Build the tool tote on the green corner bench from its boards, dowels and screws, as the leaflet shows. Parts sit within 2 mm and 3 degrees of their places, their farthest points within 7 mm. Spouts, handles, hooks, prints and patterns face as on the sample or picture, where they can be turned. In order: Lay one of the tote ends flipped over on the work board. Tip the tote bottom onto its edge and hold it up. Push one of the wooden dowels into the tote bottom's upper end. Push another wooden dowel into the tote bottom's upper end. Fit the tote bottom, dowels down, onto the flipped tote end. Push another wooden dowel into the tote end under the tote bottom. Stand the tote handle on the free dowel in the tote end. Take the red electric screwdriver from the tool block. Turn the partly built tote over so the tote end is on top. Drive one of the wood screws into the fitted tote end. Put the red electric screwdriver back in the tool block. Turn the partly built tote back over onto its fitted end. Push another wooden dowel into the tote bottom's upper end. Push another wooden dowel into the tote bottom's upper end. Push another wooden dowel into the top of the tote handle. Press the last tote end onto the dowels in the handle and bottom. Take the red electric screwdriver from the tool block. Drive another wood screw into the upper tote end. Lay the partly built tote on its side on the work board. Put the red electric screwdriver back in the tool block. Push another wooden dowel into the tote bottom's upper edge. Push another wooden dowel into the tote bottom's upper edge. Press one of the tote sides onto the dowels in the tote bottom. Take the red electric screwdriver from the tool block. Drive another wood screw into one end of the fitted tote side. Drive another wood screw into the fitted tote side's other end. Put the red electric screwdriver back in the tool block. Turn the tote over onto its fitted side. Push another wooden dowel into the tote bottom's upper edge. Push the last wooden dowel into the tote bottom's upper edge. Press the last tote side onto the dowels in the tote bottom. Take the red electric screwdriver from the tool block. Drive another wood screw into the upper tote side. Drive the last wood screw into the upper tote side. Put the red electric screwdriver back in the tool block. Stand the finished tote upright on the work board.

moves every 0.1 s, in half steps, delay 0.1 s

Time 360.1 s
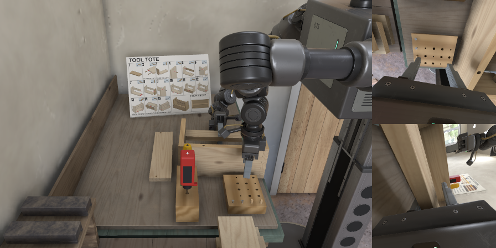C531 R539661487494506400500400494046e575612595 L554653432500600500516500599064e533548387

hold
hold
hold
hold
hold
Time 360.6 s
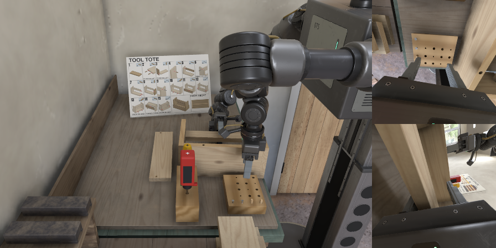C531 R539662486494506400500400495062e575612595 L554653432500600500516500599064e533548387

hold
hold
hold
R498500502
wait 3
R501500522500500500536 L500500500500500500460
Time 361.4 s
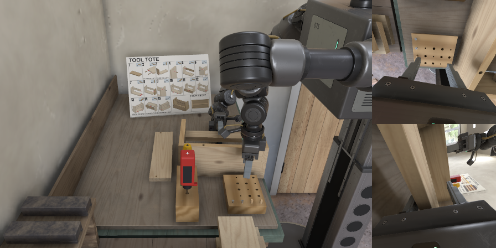C531 R539662487494506400499400494062e575612595 L554653432500600500516500599064e533548387

R502498547 L500500500500500500460
R504496573 L500500500500500500460
R506492583501498504500 L502500500500500500474
R506480564506496517500
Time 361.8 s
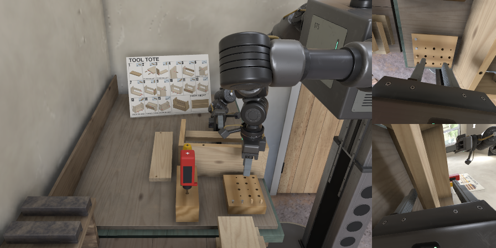C531 R539662495494506400499400494097e577609599 L554653432500600500516500599034e533548387

R504466536512494534500
R504452516518492551500
R504442507522490563500e489430535
R505438503524488568500e491428533 L500498500
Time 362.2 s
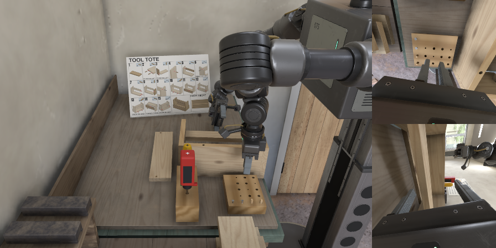C531 R540655504495512401521403487098e579599607 L554653432500600500516500599023e533548386

R505438505524486568500e496432530
R505438505524482568500
R505438505524480568500
R503436503524478568500
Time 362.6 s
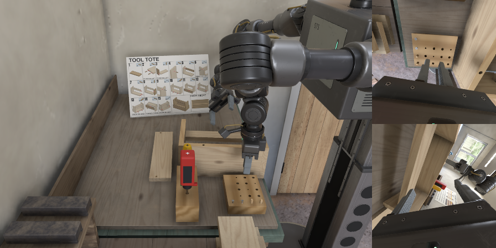C531 R541643505495527404565428476098e578585613 L554653432500600500516500599023e533548386

R503436505525476566500
R505436505525474566500
R503438505525472564500
R492446500524468562500
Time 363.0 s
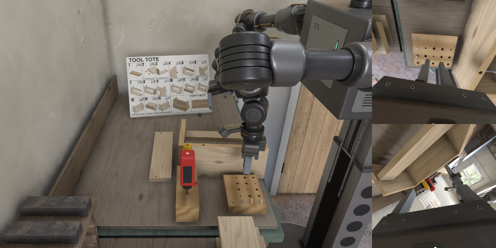C531 R542630507494541409593470480098e580574617 L554653432500600500516500599023e533548386

R476458495526466562500e467458489 L500500500
R453476484528462559500e440464472
R435492476527460555500 L499502496
R420504471526458554500 L505508478500502500500
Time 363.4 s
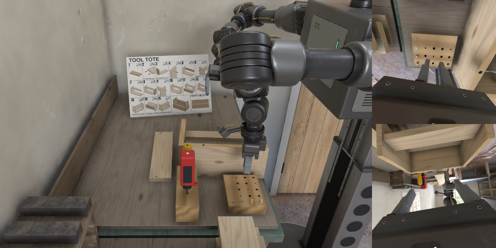C531 R538622506494555416599514502098e574566616 L554653432500600500516500599023e533548387

R417508467526458552500 L511514457500506500500
R415506468527456549500 L518528434500510500500e515538431
R417506467527454547500 L520542426500512500500e525558412
R415506468527450547500 L516550443e521564428
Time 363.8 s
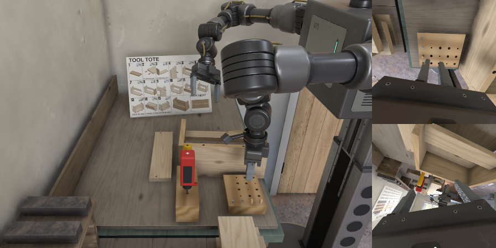C531 R521623500496567426582545536098e557562603 L556656425500600500520500598023e535552379

R417508467527450545500 L508548472500504500500e512550464
R413506470526446543500 L503530493
R416510474525446539500 L500512500
R416508474525442537500
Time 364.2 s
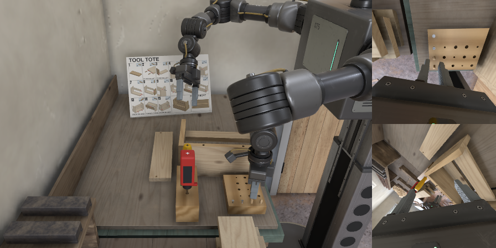C531 R504624493497579439546556569098e542555586 L558665417500600500524500597023e538562369

R420508471524440536500
R422508470524440534500e459452382
R431516475524440532500e467460382
R450530487524436532500
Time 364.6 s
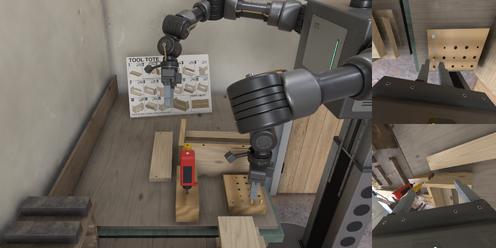C531 R488626488500588452500548588098e531547564 L558665417500600500524500597023e538562369

R470544496523434530500
R489558505522434526500
R500562508522432524500
R504566509523432519500
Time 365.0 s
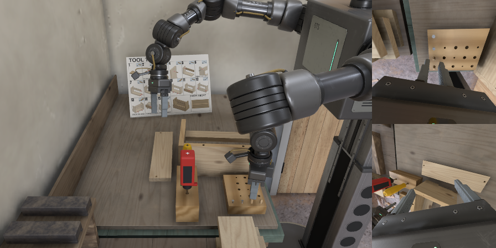C531 R480633486500594465458532585098e527544546 L558665417500600500524500597023e538562369

R502566510522432518500e494532446
R504566507522430514500e493550450
R504566509521430512500e497556451
R504566509521428510500e501558449
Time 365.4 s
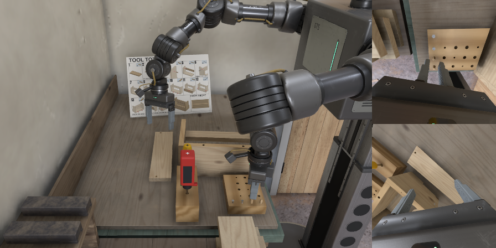C531 R481648488501598482416511553098e526550535 L558665417500600500524500597023e538562369

R504564509520432508500e503558448
R504562507517442504500e505558450
R503560505515456503500e508556453
R503558503509472502500e507554466
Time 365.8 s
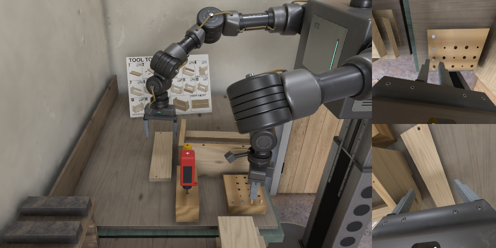C531 R481661490501600496401501510098e527561524 L558665417500600500524500597023e538562369

R500548502e508546480
R500532502
R500512500500500500500
hold
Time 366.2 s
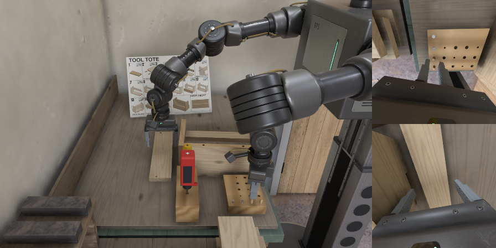C531 R482671490501600500400501498098e528571519 L558665417500600500524500597023e538562369

hold
hold
L500516500
L500532500e507540486
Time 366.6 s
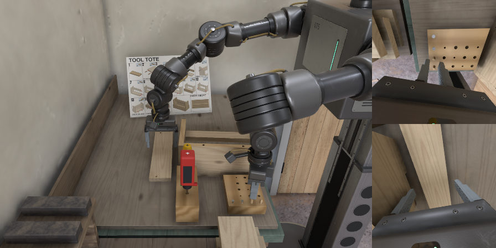C531 R482671490501600500400501498098e528571519 L558665417500600500524500597023e538562369

L500538500e514558480
L500534498e513548485
L500522500e505524495
hold
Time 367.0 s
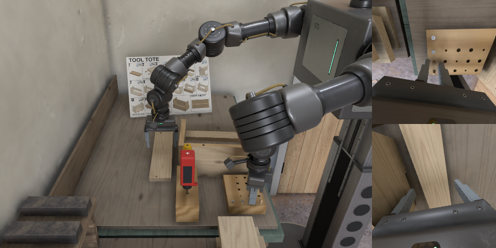C531 R481671490501600500400501498098e528571519 L558671417500600500524500597023e540571367

hold
hold
hold
L500500498500500500478
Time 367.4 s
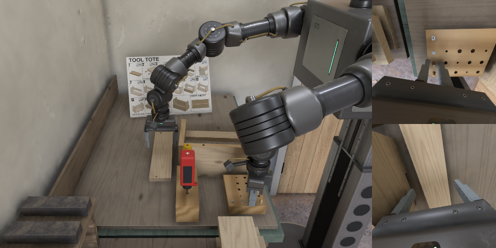C531 R482671490501600500400501498098e528571519 L558672417500600500524500597023e540572367

hold
hold
hold
hold
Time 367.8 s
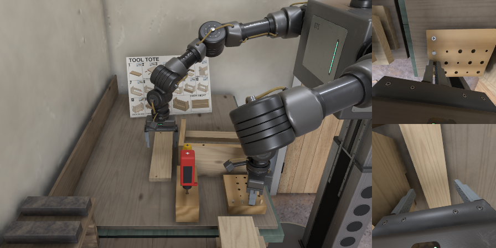C531 R482671490501600500400501498098e528571519 L558672417500600500524500597007e540572367

hold
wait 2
L500478500
L501456504
L500438516
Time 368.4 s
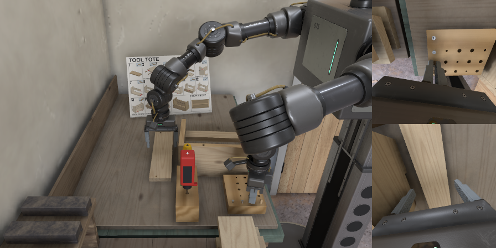C531 R481671490501600500400501498098e528571519 L558670417500600500524500597006e540571367

L500432535
L497430560500500500500
L496432581e469438591
L496432593e472432605
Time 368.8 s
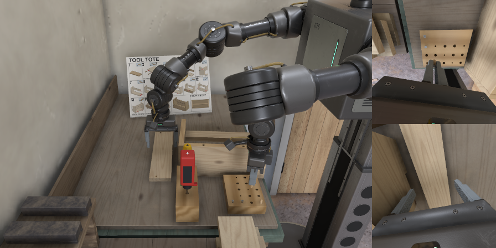C531 R482671490501600500400501498098e528571519 L557656425500600500524500597006e536560374

L497432595
L497432595
L496436593
L496438591
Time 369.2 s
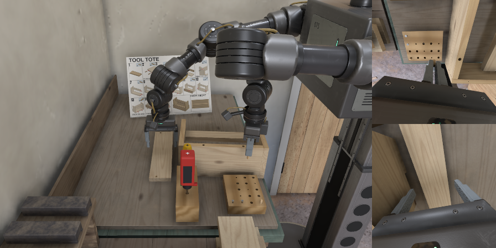C531 R481671490501600500400501498098e528571519 L557644442500600500524500597006e532547394

R500500500 L497448585
L497478558
L498508529
L500516508
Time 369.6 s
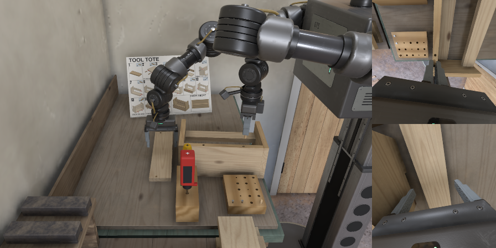C531 R482671490501600499400501498098e528571519 L556635459500600500524500597006e533539409

hold
hold
hold
hold
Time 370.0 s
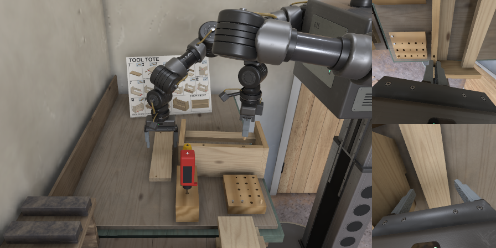C531 R481671490501600500400501498098e528571519 L556637459500600500524500597006e533541410

L500516500
L500532500
L500536500
L500530500
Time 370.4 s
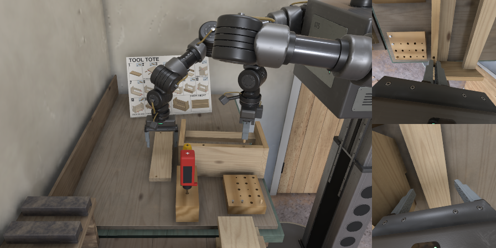C531 R482671490501600500400501498098e528571519 L556641459500600500524500597006e532544410

L500524500
L500518500e501508506
L500510500e501502504
hold
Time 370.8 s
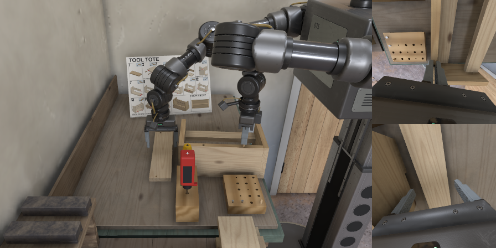C531 R482671490501600500400501498098e528571519 L556645459500600500524500597006e532548411

hold
hold
L502500500500500500514
hold
hold
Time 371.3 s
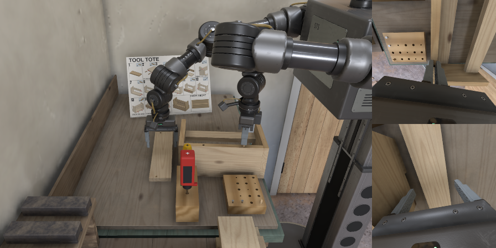C531 R481671490501600500400501498098e528571519 L556645459500600500524500597006e532548411

hold
hold
hold
L498482500
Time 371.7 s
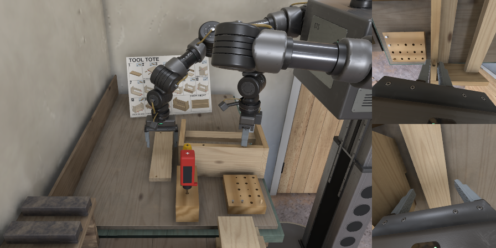C531 R482671490501600500400501498098e528571519 L556645459500600500524500597020e532548411

L500466498
L497472486
L496492474
L495514479
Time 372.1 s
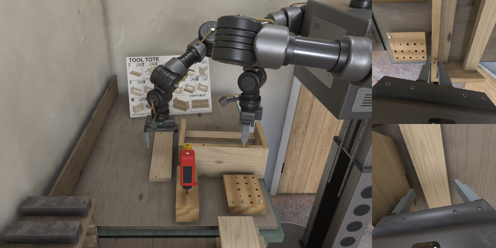C531 R481671490501600500400501498098e528571519 L556641459500600500524500597020e532544410

L498526490
L500532500
L500532502
L500536500
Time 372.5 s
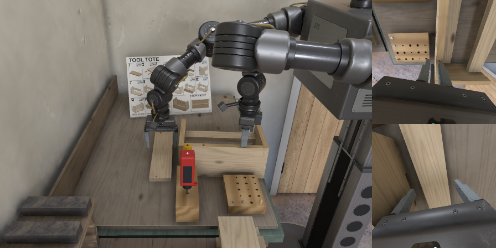C531 R481671490501600500400501498098e528571519 L555644456500600500524500597020e532547407

L500538500
L500532498
L502530498
L502518498
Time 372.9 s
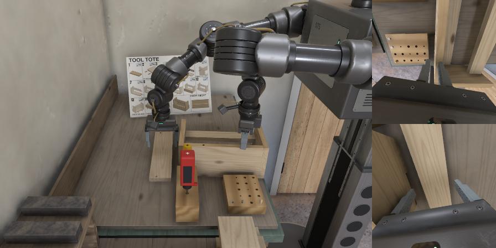C531 R482670490500600500400500498098e528571519 L555646456499600501524499597020e532550407

L500506498
L500504498
L500504498
hold
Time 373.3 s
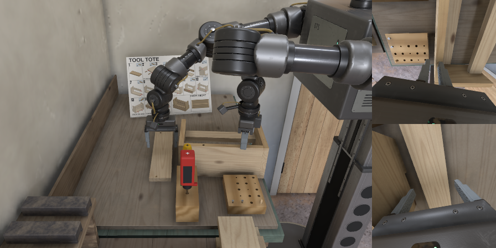C531 R482671490501600500400501498098e528571519 L555646456500600501524499597021e532550407

hold
hold
L501490496500500500503
L503482487
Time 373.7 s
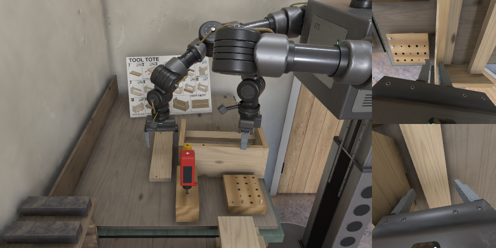C531 R482670490501600500400501498098e528571519 L555646456500600500524500597020e532549407

L513494456
L522518425500498500500e502512444
L528534404e503526423
L527536400500496500500
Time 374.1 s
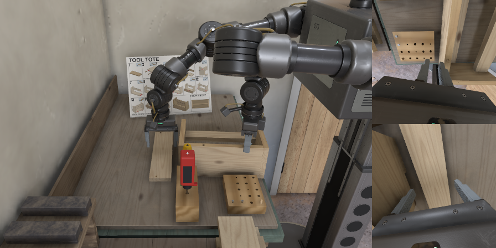C531 R481671490501600499400501498098e528571519 L556645450500600500524500597023e532549400

L527538400
L526538404
L525546412498498500500
L520552426498496500500
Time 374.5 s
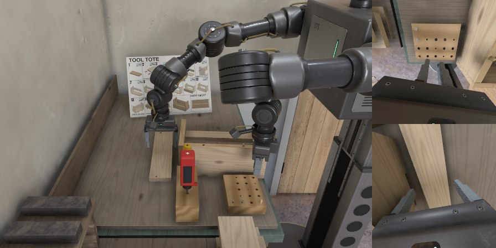C531 R481671490501600500400501498098e528571519 L562654428500600501522499598023e534557381

L514552452
L505544478
L502526498
L500510502
